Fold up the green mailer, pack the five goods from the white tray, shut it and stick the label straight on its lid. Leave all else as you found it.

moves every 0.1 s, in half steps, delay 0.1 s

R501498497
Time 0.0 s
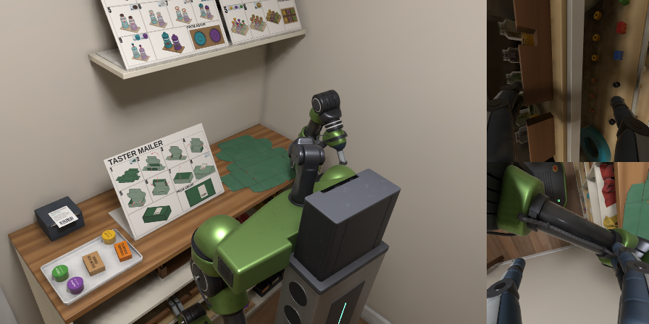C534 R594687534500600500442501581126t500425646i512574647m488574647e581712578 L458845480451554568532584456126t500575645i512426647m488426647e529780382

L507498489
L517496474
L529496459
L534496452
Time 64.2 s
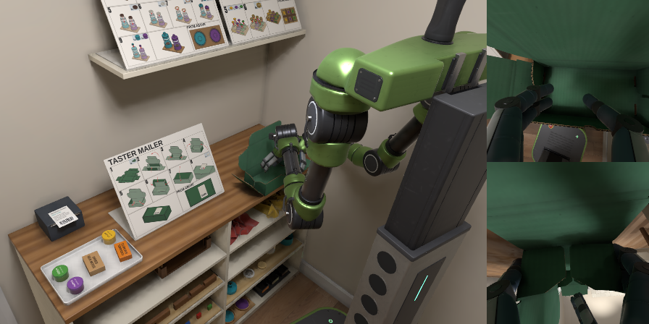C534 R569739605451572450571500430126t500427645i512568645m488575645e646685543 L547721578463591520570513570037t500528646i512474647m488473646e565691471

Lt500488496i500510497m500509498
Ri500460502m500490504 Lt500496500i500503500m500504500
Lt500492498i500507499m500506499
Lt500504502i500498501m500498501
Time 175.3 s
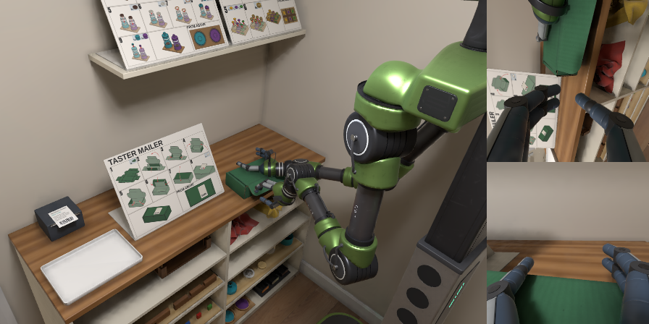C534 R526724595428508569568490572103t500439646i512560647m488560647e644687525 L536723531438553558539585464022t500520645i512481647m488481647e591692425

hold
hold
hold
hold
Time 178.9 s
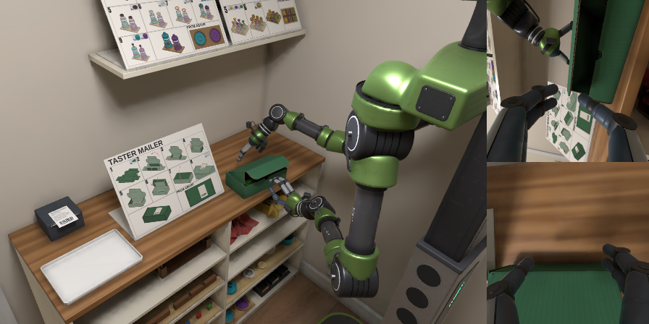C534 R525721599476592530572496569104t500439646i512560647m488560647e622669543 L547717539436481574487598514030t500524645i512477647m488477647e588689410

R502516499 L480500556528506523500
R502530496 L467496559
R504538495 L458492558
R504536495 L460492550t500495500i500505500m500505500
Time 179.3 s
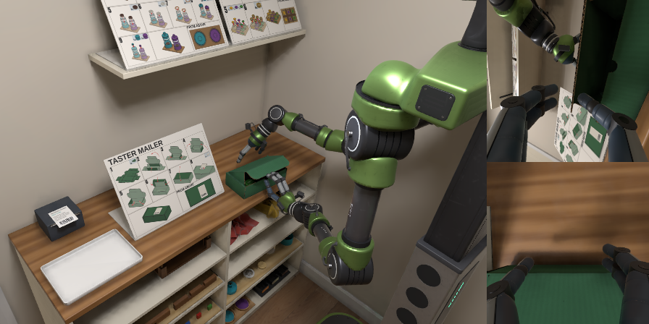C534 R525725599476592530571496570104t500439646i512560647m488560647e621668543 L542717550442462572475592530030t500524645i512477647m488477647e589692424

R503524498 L474494531
R503514498 L488496514t500495500i500505500m500505500
Lt500495500i500505500m500506500
R503502498 Lt500495500i500505500m500505500
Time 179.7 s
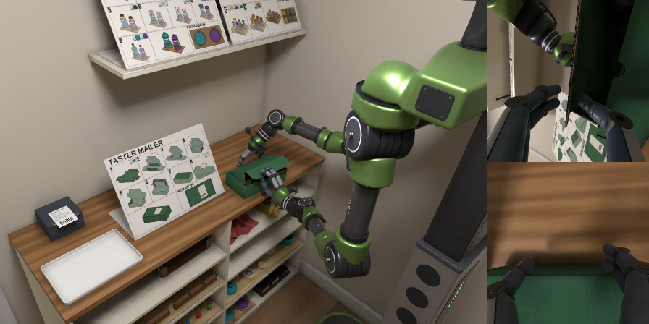C534 R526728598476592530571496570104t500439646i512560647m488560647e621669543 L538716554442462572475592529019t500518645i512482647m488482647e589693428

Lt500495500i500505500m500505500
R502502499 Lt500495500i500505500m500506500
R502502499503500501500 Lt500495500i500505500m500506500
R501502497 Lt500495500i500505500m500506500
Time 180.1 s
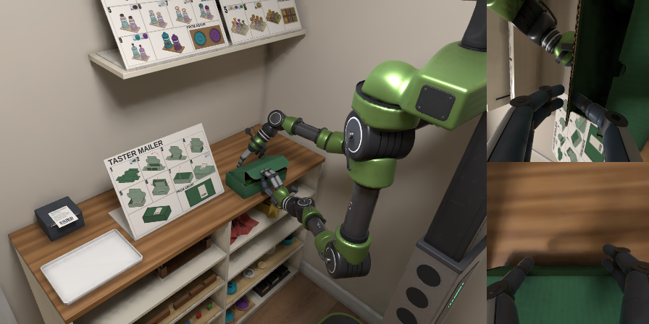C534 R526728598476592530571496570104t500439646i512560647m488560647e621669543 L538716554442462572475592529009t500513646i512487647m488488647e589693428

R502502496 Lt500495500i500505500m500506500
R502502496 Lt500495500i500505500m500506500
Lt500499500i500503500m500502500
R502502499 L498488504496498498500t500492496i500506497m500507496
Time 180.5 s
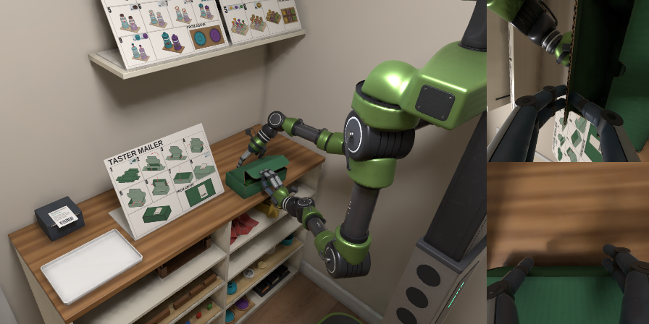C534 R526729598476592531571495570104t500439646i512560647m488560647e622669543 L538716554442462572476592529000t500510646i512492647m488492648e589693428

L489468513490498492500t500483491i500512494m500513493
L483448522482498485500t500477486i500517491m500518490
L479436527477500481500i500516492
L482442525480502482500t500479488i500517492m500518491
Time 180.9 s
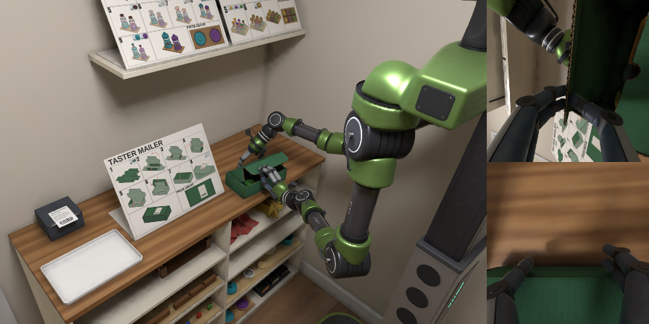C534 R526729598476592531571495570104t500439646i512560647m488560647e622669543 L536711556439469573480595523000t500507644i512493646m488493646e589693428

L491462517
L498480508494502494500
hold
hold
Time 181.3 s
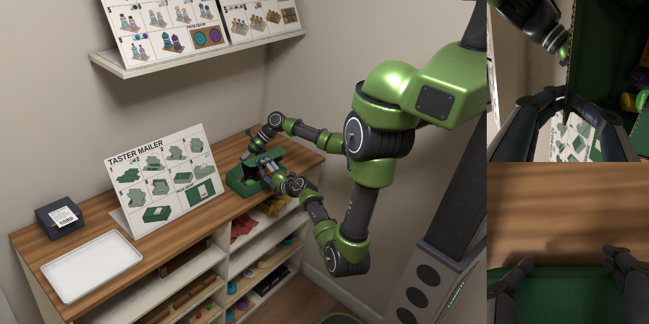C534 R526729598476592531571495570104t500439646i512560647m488560647e622669543 L534706559438479575486598516000t500507644i512493646m488493647e589693429

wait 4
L503496498
hold
hold
L503498498
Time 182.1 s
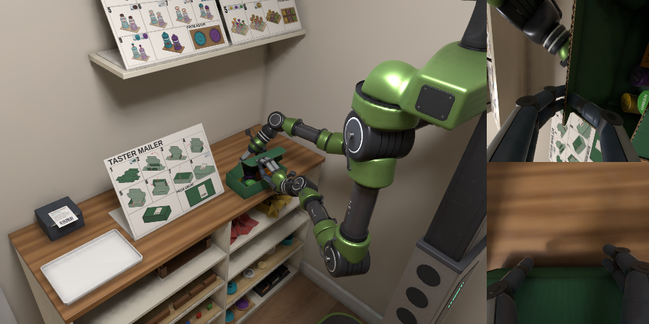C534 R526729598476592531571495570104t500439646i512560647m488560647e622669543 L534705559438479575487598516000t500507644i512493646m488493647e589693429

hold
hold
L498506501511500510500
L494514506523500519500
L491520508531500526500
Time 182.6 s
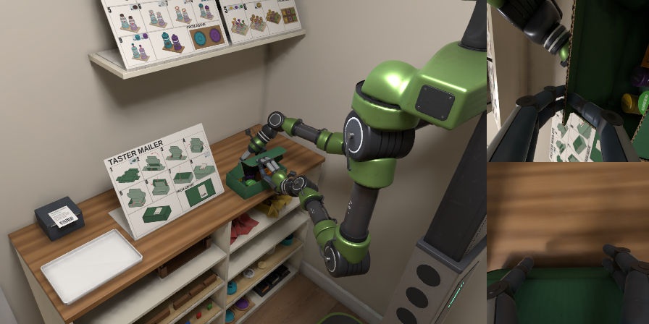C534 R526729598476592531571495570104t500439646i512560647m488560647e622669543 L534705559438477575485597517000t500507644i512493646m488493647e589693429

L492524514532502527500
R502498499 L491526520527502521500t500480490i500518491m500519490
L487524524518502515500
L484522524505502504500
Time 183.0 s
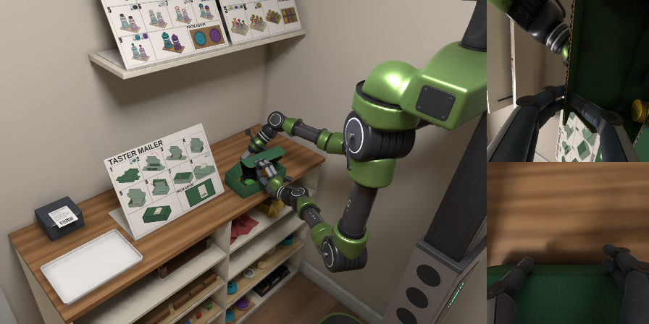C534 R526729598476592531571495570103t500439646i512560647m488560647e622669543 L532708561442457569472590533000t500507644i512493646m488493647e588693435

Rt500500499 L486518520496502498500
L492512514
Rm500501500 L497506507
hold
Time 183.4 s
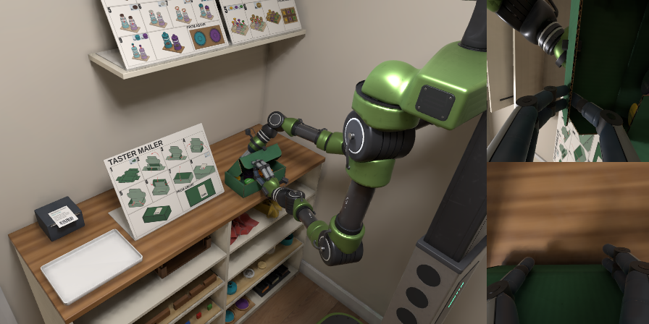C534 R525729598476592531572495569102t500440645i512560647m488560647e622669543 L530711564444455569471589535000t500508645i512494646m488494646e586693440

Rt500498500
hold
Lt500481489i500515493m500516492
R502498496501500502500 L498502501490498492500t500491496i500507497m500508497
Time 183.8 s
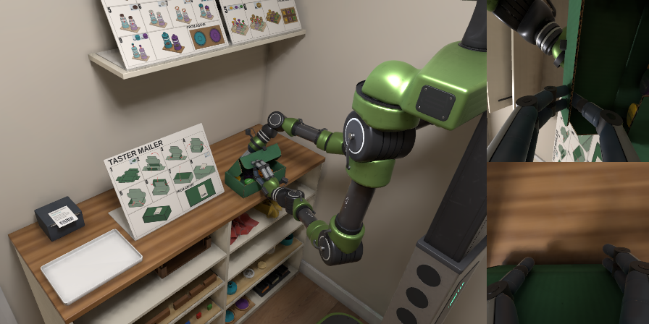C534 R526729598476592531572495569103t500439646i512560647m488560647e622669543 L530712564444455569471589535000t500508645i512494646m488494646e586693440

R502498496505500504500 L497504502481498483500t500501500i500499500m500500501
R504496495506498506500 L496504505471498475500t500502500i500498500m500499500
R504496495506498506500 L499506503464500470500t500503500i500497500m500497500
R502498496506498506500 L503506501459502466500t500503499i500497499m500497499
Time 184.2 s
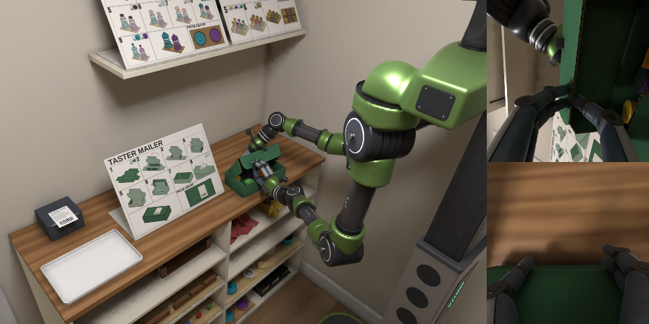C534 R526729599474591533572495569104t500439646i512560647m488560647e623671542 L529712565439467572478594525003t500511646i512491646m488491647e587693438

R502498496506498506500 L506508499457502463500t500509499i500491500m500491499
R502498496509498507500 L508508498453502460500t500510500i500489500m500489499
R504498495509498507500 L511508496449502458500t500508500i500490500m500490499
R504500495511500507500 L512506493447504454500i500493500m500493499
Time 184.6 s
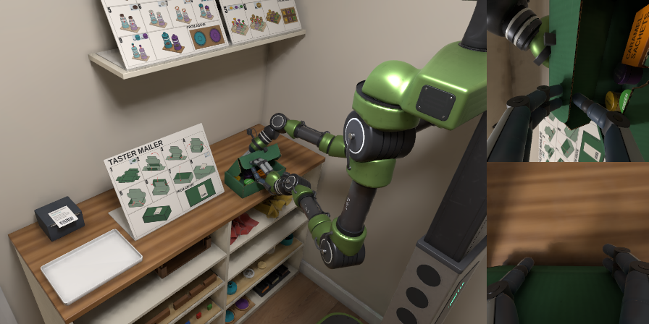C534 R526728599472589536572495569104t500439646i512560647m488560647e625672540 L529714564435497576497600502022t500519645i512480646m488481646e587693438

R504500495514500512500 L514506492445504451500t500501500m500496500
R504500495518500515500 L515506491443502450500
R505500492523500519500 L517508490444502452500i500503500m500502501
R505502492529500522500t500501500 L516512488446502456500i500507500m500504501
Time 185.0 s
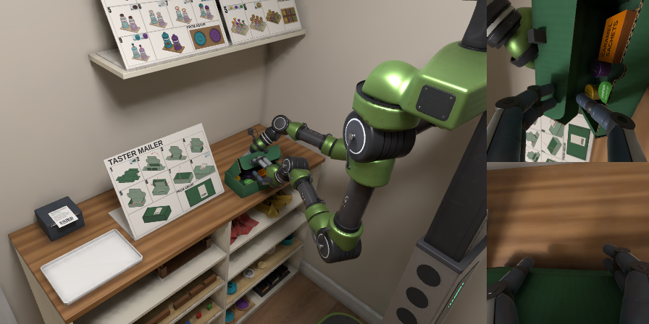C534 R526728599468586540572495569104t500438645i512560647m488560647e627674539 L530716563439530573519596477031t500521645i512471647m488476646e585693444

R505500492534498526500 L518516487453502460500i500507500
R505500492535498528500 L516522488462502467500i500507500
R506500494528498523500 L514518492472502477500
Li500502501m500501500
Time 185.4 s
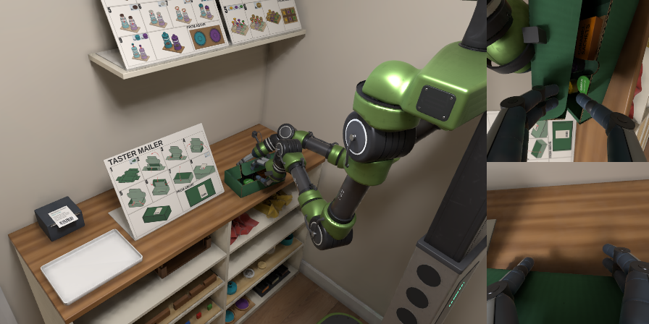C534 R526727598457573553573493568103t500439645i512560647m488560647e634680532 L533719560448560561538580454025t500521645i512480645m488479647e581691454

R505500497510500506500t500499500
Li500498502
hold
Li500496502m500498500
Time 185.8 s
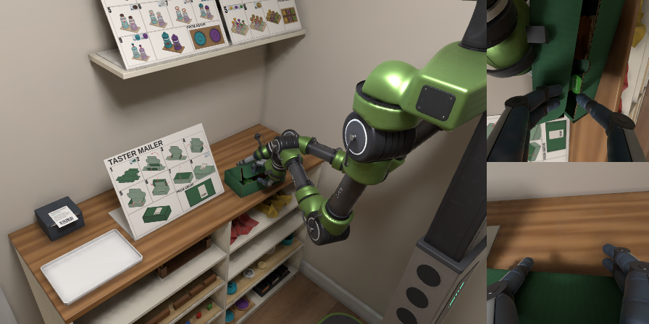C534 R526727598453567558573493567104t500439645i512560647m488560647e637683530 L533721559452566557542575449022t500521645i512483646m488481646e580690457

Li500495502
R502502496505498504500 L502510499501504497500i500494502m500497500
R504502495513498511500 L500524496501508497500m500498501
R504502495522500517500 L500536493499510498500i500493502m500498501
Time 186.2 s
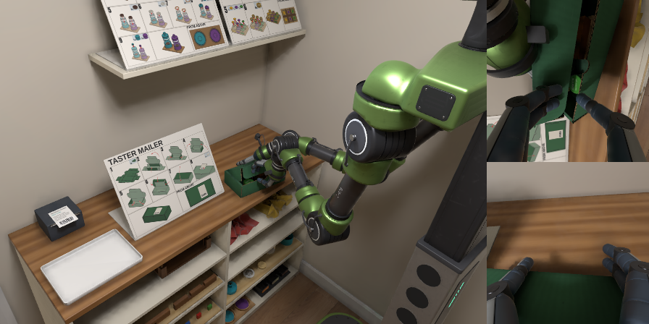C534 R526727598452564560573493567104t500439645i512560647m488560647e638683529 L533722559453567558542575448023t500521645i512483646m488480646e580690456

R505500492527500521500 L502540492i500493502
R507502491528500520500 L503534493500504500500i500493502
R505502492525498518500 Li500493502
R506502494521498516500 L503512498503502501500
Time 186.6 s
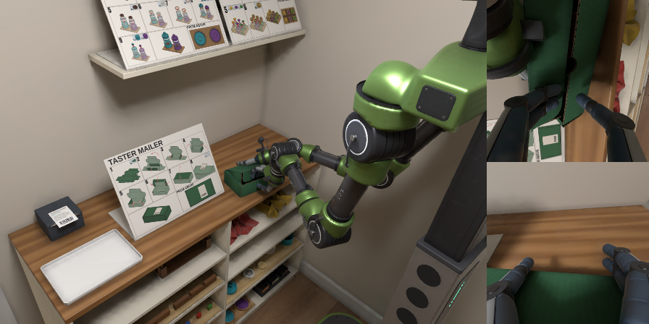C534 R526726598446550568575492566104t500439646i512560647m488560647e642686526 L533727558454567559540575447024t500521645i512481647m488480647e581691454

R506502494520498514500 L503506501i500493501
R508504493516498511500 L503502501503502501500
Li500492501
R506504494508498505500 Li500491502
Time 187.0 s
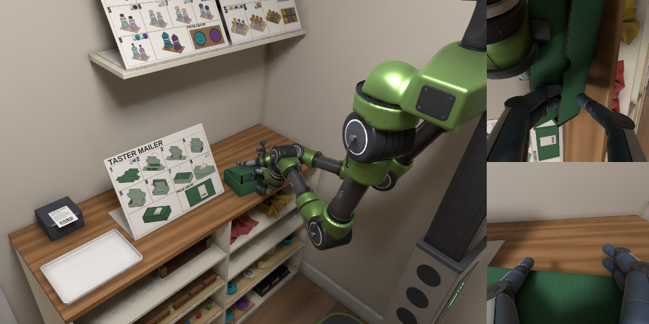C534 R526726598443541571575491565103t500439646i512560647m488560647e644687524 L533729557454566560539575447023t500521645i512482646m488481647e581691453

Li500490502
Li500489502
hold
R504504495504498502500 L504494500
R504502495511498507500 L510494485507500503500i500488503m500497501
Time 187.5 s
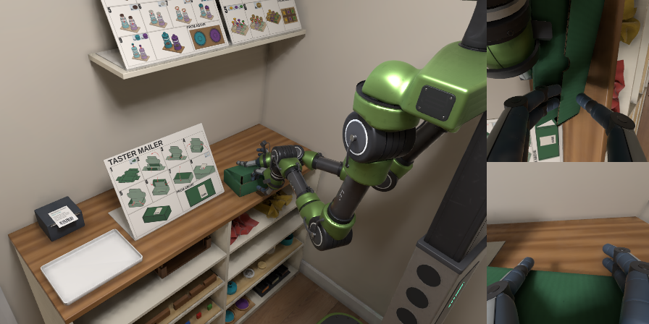C534 R526726598443540572575491565103t500439646i512560647m488560647e644687524 L533729557454566560539575447023t500521645i512482646m488481647e581691453

R502500496518498515500 L514492464511500507500
R504498495527498521500 L505490430515502510500i500489503m500499500
R504498495531498526500 L489484399516502511500i500498500m500502499
R506498494533500525500t500499499 L461474384516502511500t500496499i500509498m500505499
